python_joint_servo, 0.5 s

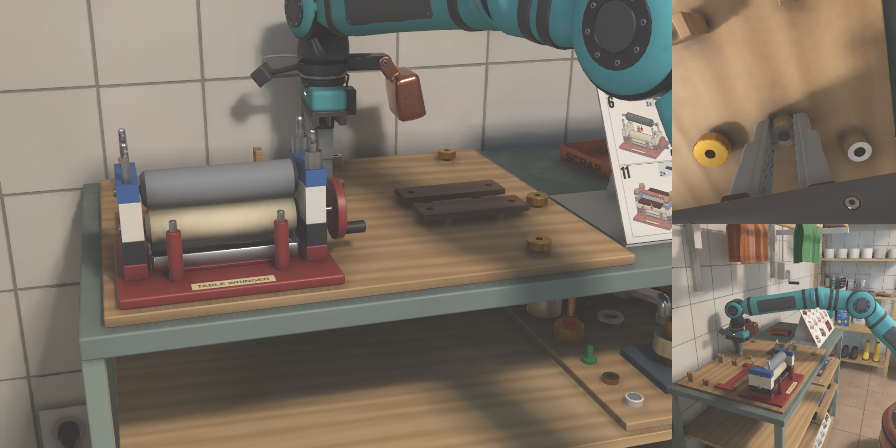R joints -11 41 57 0 81 112, 1021 195 789, 0 0 -100, 98 -18 0, 17. Camera -106 592 1149, 88 -32 -35, -35 -94 -1
arm.servo_j([-0.199, 0.719, 1.002, 0.004, 1.411, 1.951])
arm.gripper.move(0.017)

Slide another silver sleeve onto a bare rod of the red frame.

arm.servo_j([-0.227, 0.687, 0.996, 0.004, 1.449, 1.978])
arm.gripper.move(0.012)
